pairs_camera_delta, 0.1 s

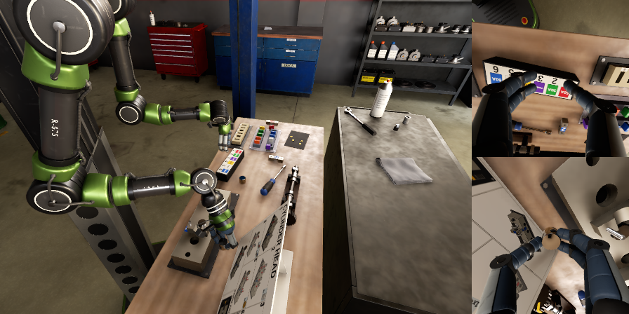R -39 273 781, 2 79 61, -69 -43 58, 20, tips 0 -19 145, 12 18 147, -12 17 146. L -46 -56 1197, 3 79 62, 28 -60 75, 41, tips 0 30 146, 12 -29 147, -12 -29 147. Base. Camera 1599, -2 -79 -62

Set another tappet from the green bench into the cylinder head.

R: position x=-6 y=-8 z=-5 rotation rx=+0.0 ry=-1.2 rz=-0.9 grip=-15 thumb thumb_x=+0 thumb_y=+14 thumb_z=-5 index index_x=+0 index_y=-15 index_z=-6 middle middle_x=+0 middle_y=-12 middle_z=-5 | L: position x=+0 y=+0 z=-1 grip=+1 thumb thumb_x=+0 thumb_y=+0 thumb_z=+0 index index_x=+0 index_y=+0 index_z=+0 middle middle_x=+0 middle_y=+0 middle_z=+0
